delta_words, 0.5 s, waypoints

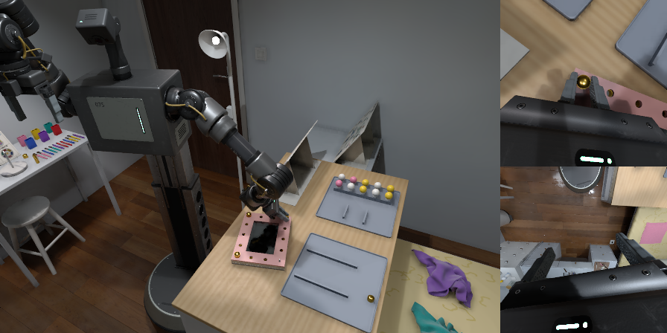R -588 358 770, 0 100 0, 98 0 -21, 110. L 100 1054 1048, 65 76 -3, -4 0 -100, 23. Base. Camera 1100, -4 59 81, 100 6 0

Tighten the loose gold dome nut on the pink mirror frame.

R right 1 near 1 tipaway 0 L left 1 ccw 2 tipleft 14 close 11 B500500500
